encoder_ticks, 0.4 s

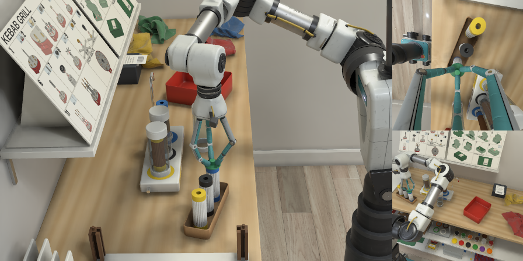R joints 123 14 -105 91 -65 83 -87, 477 82 134, 0 0 -100, 93 -36 0, 14, tips 0 -14 199, 11 6 199, -11 6 199. Torso joints 269. Base. Camera 401 1331 1042, 8 -84 -54, -100 -6 -5
3443,2205,857,3079,1313,2988,1055,14,0,-14,199,11,6,199,-11,6,199,269,0,0,2048

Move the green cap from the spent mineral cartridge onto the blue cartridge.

3442,2205,856,3079,1313,2988,1055,53,0,-35,199,30,17,199,-30,17,199,269,0,0,2048
